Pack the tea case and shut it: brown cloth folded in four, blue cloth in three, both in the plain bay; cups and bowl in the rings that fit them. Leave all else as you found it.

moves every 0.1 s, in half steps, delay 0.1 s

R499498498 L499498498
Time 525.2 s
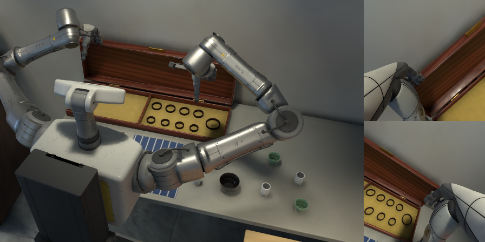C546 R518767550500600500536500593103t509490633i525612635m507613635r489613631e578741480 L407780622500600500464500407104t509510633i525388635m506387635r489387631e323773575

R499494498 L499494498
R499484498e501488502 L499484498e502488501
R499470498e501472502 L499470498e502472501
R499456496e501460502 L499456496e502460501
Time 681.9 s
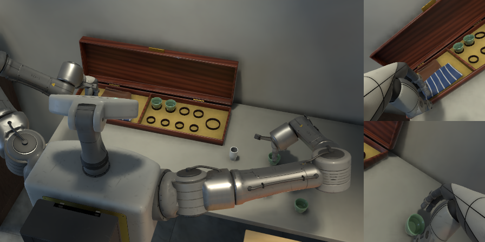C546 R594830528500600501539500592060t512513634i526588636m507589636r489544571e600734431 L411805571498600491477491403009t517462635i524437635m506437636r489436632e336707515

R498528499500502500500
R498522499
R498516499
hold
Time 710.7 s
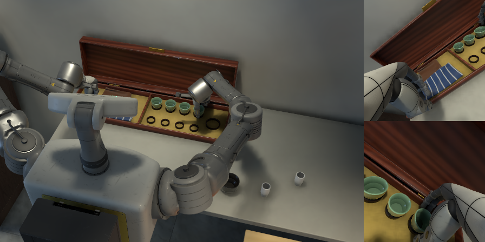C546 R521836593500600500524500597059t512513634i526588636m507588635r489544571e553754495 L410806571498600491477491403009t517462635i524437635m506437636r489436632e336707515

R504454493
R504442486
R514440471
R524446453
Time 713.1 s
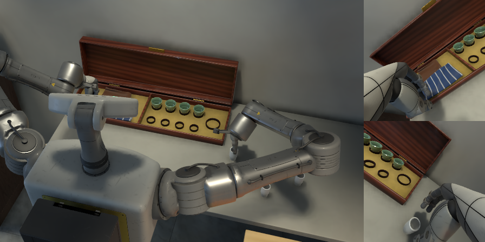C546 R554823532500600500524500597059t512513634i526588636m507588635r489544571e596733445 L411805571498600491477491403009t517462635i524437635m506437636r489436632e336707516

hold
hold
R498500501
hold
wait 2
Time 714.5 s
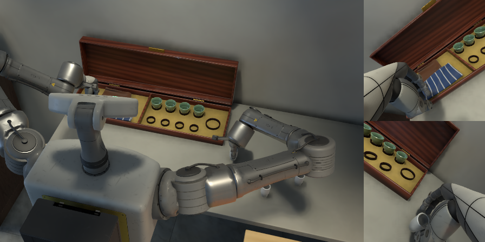C546 R554834533500600500524500597043t514521634i526580635m507580635r489544570e595740448 L411805571498600491477491403009t517462635i524437635m506437636r489436632e336707516

R499508498t500499500i500501500m500501500r500500501
Ri500501500m500501500
Rt500499500
hold
Rt500501500i500498500m500498500
Rt501505500i500495500m500495500
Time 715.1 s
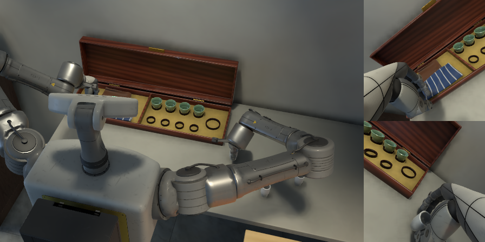C546 R554835533500600500524500597045t514520634i526581636m507581635r489544571e595741448 L411805571498600491477491403009t517462635i524437635m506437636r489436632e336707516

Ri500495500
Ri500495500m500495500
Rt501504500i500495500m500495500
Ri500495500m500495500
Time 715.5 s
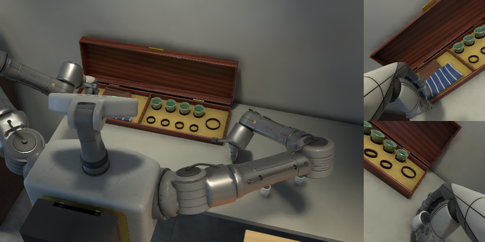C546 R554835533500600500524500597034t514525634i526575636m507576635r489544571e595741448 L411805571498600491477491403009t517462635i524437635m506437636r489436632e336707516

Rt501503500i500495500m500495500
Rt501503500i500495500m500495500
Rt501504500i500495500m500495500
Rt500499500i500497500m500495500
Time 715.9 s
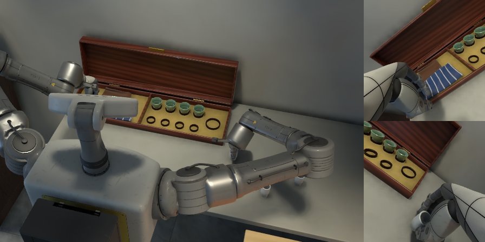C546 R554835533500600500524500597026t515527634i526570636m507570635r489544571e595741448 L411805571498600491477491403009t517462635i524437635m506437636r489436632e336707516

Rt500505499i499498499m500498499r500500499
Rt501511497i499496498m500497498r500500497
Rt502517496i499494498m500496497
Rt501515496r500500497
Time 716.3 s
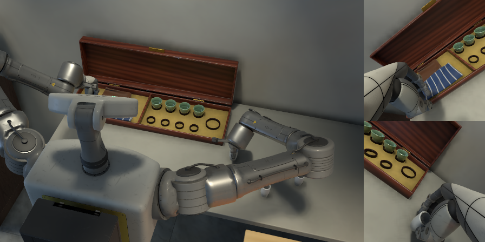C546 R554835533500600500524500597024t515529634i526569635m507569635r489544569e595741448 L411806571498600491477491403009t517462635i524437635m506437636r489436632e336707516

Rt501514497i499493498m500493498r500500497
Rt501513497i499492498r500500497
Rt501513497r500500497
Rt501513497r500501497
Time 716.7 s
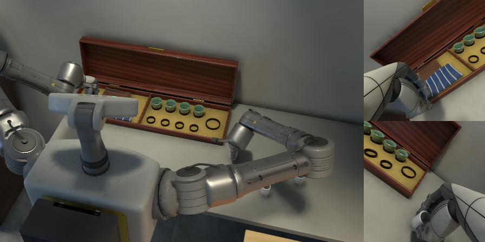C546 R554835533500600500524500597023t515529634i526569635m507569635r489544566e595741448 L411805571498600491477491403009t517462635i524437635m506437636r489436632e336707516

Rt501513497r500501497
Rt501514497r500501497
Rt501514497r500501497
R498496499t501514497
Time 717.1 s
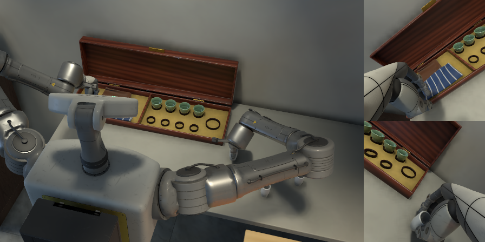C546 R554835533500600500524500597023t515529634i526568635m507569635r489545562e595741448 L411805571498600491477491403009t517462635i524437635m506437636r489436632e336707516

R498484499t501514496r500501498
R498468499t501514496r500501499
R494454502t501514496
R487444504t501514497
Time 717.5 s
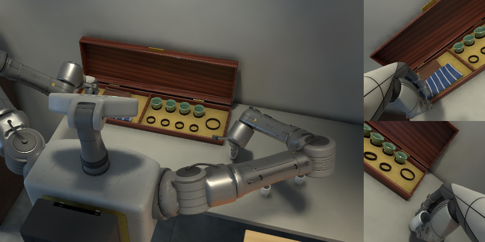C546 R553830533500600500524500597023t515529634i526568635m507569635r489546560e596738447 L411805571498600491477491403009t517462635i524437635m506437636r489436632e336707516

R472440512t501514497
R461442522t501514497
R452458527t501514496
R448476528t501514496
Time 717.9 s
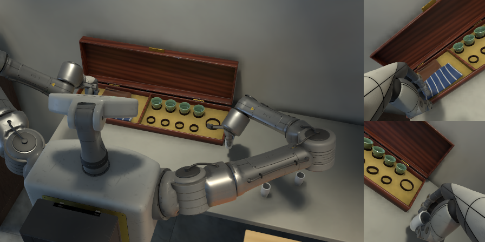C546 R546819537500600500524500597023t515529634i526568635m507569635r489546560e594734452 L411805571498600491477491403009t517462635i524437635m506437636r489436632e336707516

R446490528t501514496e475506555
R446496528t501514497
R444496531t501513497
R443496531t501513497
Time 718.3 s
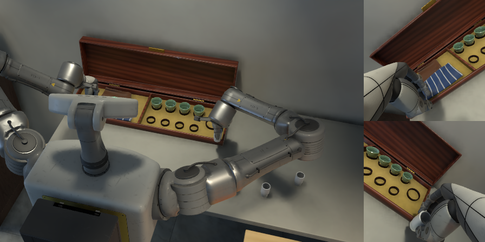C546 R534818544500600500524500597023t515529634i526568635m507569635r489546560e588736462 L411805571498600491477491403009t517462635i524437635m506437636r489436632e336707515

R441498532t501514497
R439500533t501514497
R437498535t501514496
R437498535t501514496
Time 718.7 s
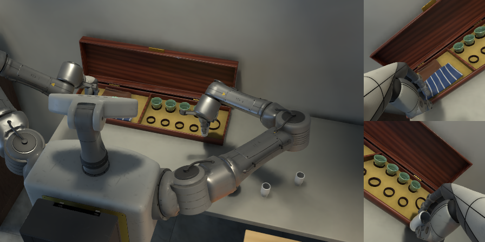C546 R523818550500600499524501597023t515529634i526568635m507569635r489546560e583738471 L411806571498600491477491403009t517462635i524437635m506437636r489436632e336707515

R437498533t501514496
R437498533t501514497
R435498536t501514497
R435498536t501514497m499493497
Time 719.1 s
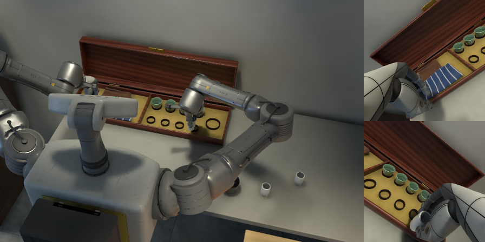C546 R508818559500600499524501597023t515529634i526568635m507569635r489546560e570741485 L411806571498600491477491403009t517462635i524437635m506437636r489436632e336707515

R435498536t501514496
R435498536t501514496
R437498535t501514496m500494497
R439498533t501514497
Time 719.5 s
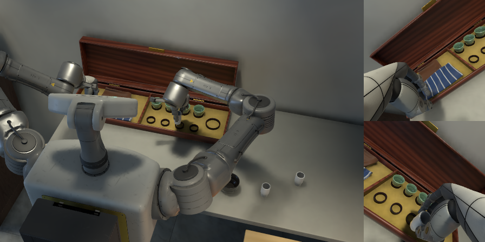C546 R495818567500600499524501597023t515529634i526568635m506568635r489546560e561743492 L410806571498600491477491403009t517462635i524437635m506437636r489436632e336707515

R441498532t501514497
R441498532t501514497
R443500531t501514497
R443502531t501514496
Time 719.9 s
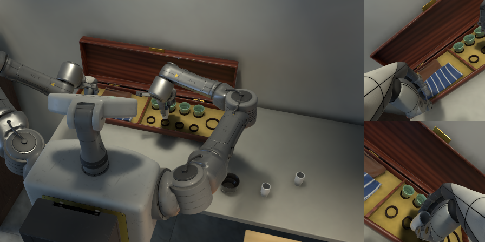C546 R481818575500600499524501597023t515529634i526568635m507569635r489546560e544745501 L410806571498600491477491403009t517462635i524437635m506437636r489436632e336707515

R443510531t501514496
R446522530t501514496
R461532522t501514497
R478534511t501514497
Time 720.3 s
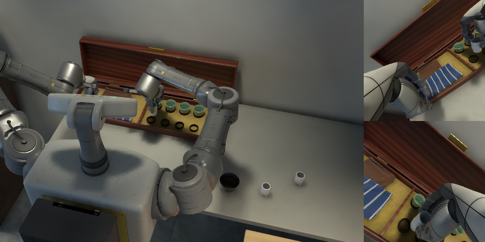C546 R470822581500600499524501597023t515529634i526568635m507569635r489546560e534747505 L410806571498600491477491403009t517462635i524437635m506437636r489436632e336707515

R492530502t501514497
R499524498t501514496
R501514496t501514496
Rt501514496
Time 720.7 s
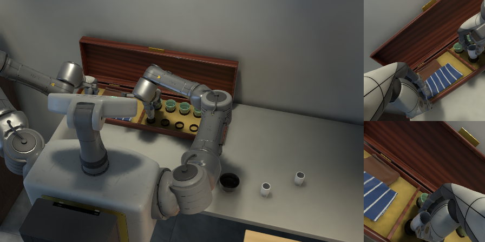C546 R468828582500600500524500597023t515529634i526568635m507569635r489546560e529752505 L411806571498600491477491403009t517462635i524437635m506437636r489436632e336707515

Rt501514497
Rt501514497
Rt501514497
Rt501514496m500494498
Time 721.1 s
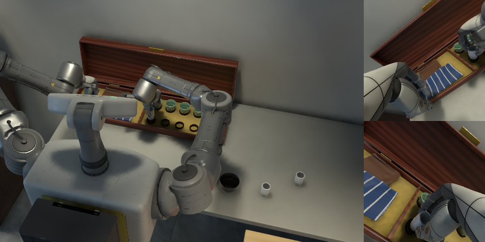C546 R468828582500600500524500597023t515529634i526568635m507569635r489546560e529752505 L410806571498600491477491403009t517462635i524437635m506437636r489436632e336707515

R503498497t501514496
Rt501514496
R503498497t501514497
Rt501514497m499494498
Rt501514497
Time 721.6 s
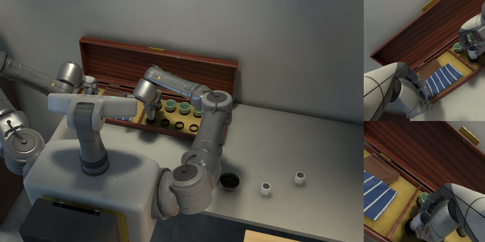C546 R469828582500600500524500597023t515529634i526568635m507569635r489546560e529752505 L410806571498600491477491403009t517462635i524437635m506437636r489436632e336707515

Rt501514496
R501500498t501514496
R501504498t501514496
R501508498t501513497
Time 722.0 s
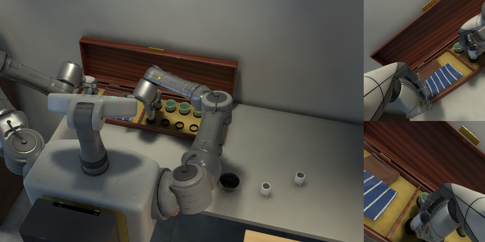C546 R469829582500600500524500597023t515529634i526569636m506569635r489546560e529752505 L410806571498600491477491403009t517462635i524437635m506437636r489436632e336707515

R504512499t501513497
R504514499t501513497
R501514498t501514497
R501510498t501514497
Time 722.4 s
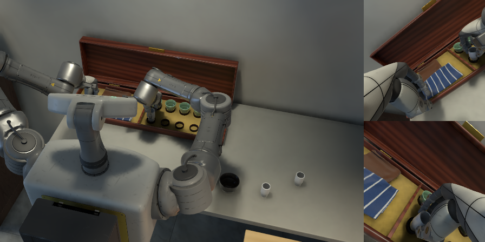C546 R469832583500600500524500597023t515529634i526568636m506569635r489546560e529753505 L410806571498600491477491403009t517462635i524437635m506437636r489436632e336707515

R501508498t501514497
Rt501514496
Rt501514496
Rt501514496
Rt501513497
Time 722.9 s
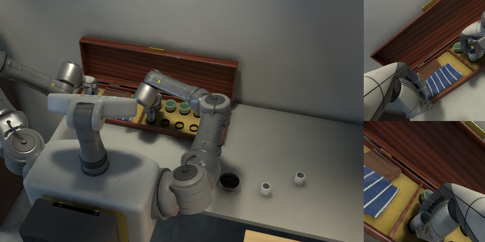C546 R469833583500600500524500597023t515529634i526569636m506569635r489546560e528754505 L410806571498600491477491403009t517462635i524437635m506437636r489436632e336707515

Rt501513497
Rt501513497
Rt501514497
Rt500507498i499496499m500497499
Rt500501500i500499500m500499500
Rt500499500i500501500m500501500
hold
Rt500499500i500501500m500502500
R501500496i500501500
